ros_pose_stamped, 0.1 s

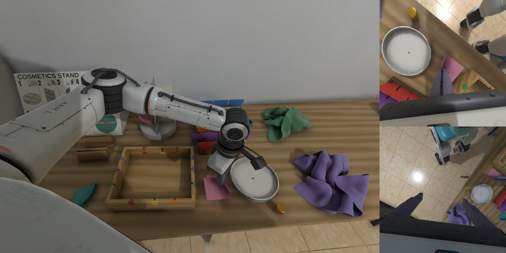R 310 -291 344, 0 0 -100, 58 81 0, 128. L 437 70 69, 0 0 -100, -97 23 0, 4. Base. Camera 143 38 584, 64 33 -69, 46 -89 0
right_pose: {position: {x: 0.3096, y: -0.2908, z: 0.3435}, orientation: {x: 0.306, y: 0.952, z: 0.000, w: 0.001}}
right_gripper: {position: 0.1280}
left_pose: {position: {x: 0.4371, y: 0.0701, z: 0.0688}, orientation: {x: 0.619, y: -0.785, z: 0.002, w: 0.001}}
left_gripper: {position: 0.0037}
base: {forward: 0.0000, left: 0.0000, turn_left: 0.000}

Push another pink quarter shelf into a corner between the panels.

right_pose: {position: {x: 0.3095, y: -0.2908, z: 0.3435}, orientation: {x: 0.306, y: 0.952, z: 0.000, w: 0.001}}
left_pose: {position: {x: 0.4600, y: 0.0932, z: 0.1058}, orientation: {x: 0.530, y: -0.848, z: 0.002, w: 0.002}}
left_gripper: {position: 0.0000}
